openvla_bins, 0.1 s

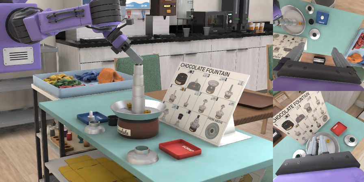R 9 -125 1527, 71 70 10, -8 23 -97, 10. L -93 -324 1719, 0 97 23, -53 -19 83, 94. Base. Camera 537, 0 -97 -23

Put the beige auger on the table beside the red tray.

128 122 126 128 128 128 16 128 128 128 128 128 128 255 128 128 128
